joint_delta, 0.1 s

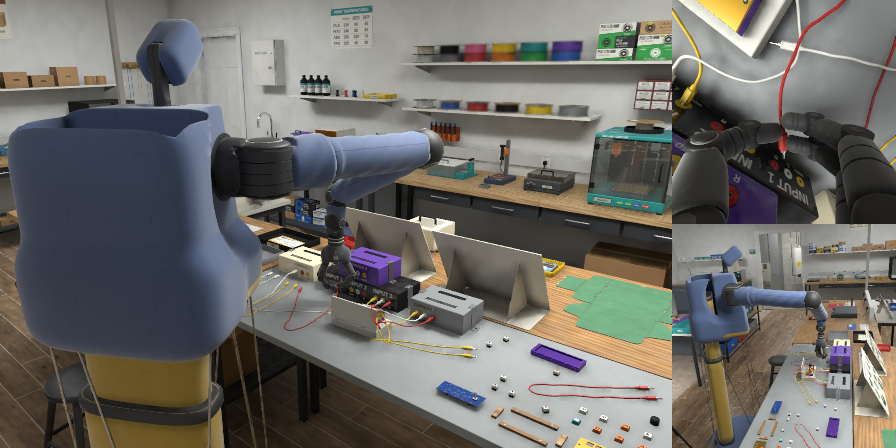R joints 90 41 -119 101 -60 -6 51, 725 -266 67, 1 1 -100, -13 99 0, 2, tips 0 -14 158, 15 6 160, -15 14 160. Torso joints 909. Base. Camera -1070 -643 890, 93 20 -30, 20 -98 -1

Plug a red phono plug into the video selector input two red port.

R505537515526478494692498t500502499i500499499m500498499 T494 B500500500
